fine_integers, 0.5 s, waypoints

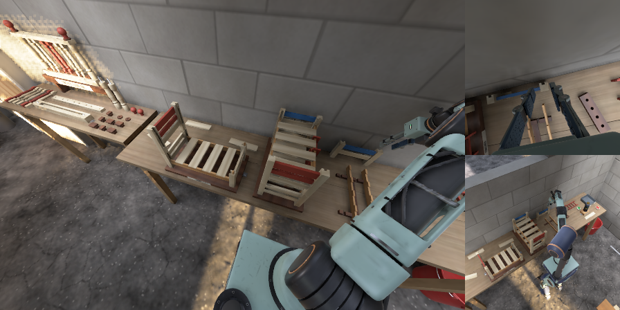R 684 -353 175, 35 1 -94, 4 -100 0, 38. Base. Camera -10 162 714, 57 21 -80, 35 -94 0
68418,-35318,17498,-30844,-631,-5537,3835,0,0,0

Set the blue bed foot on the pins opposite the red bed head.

69220,-35429,13056,-30864,-491,-5539,3835,0,7,0
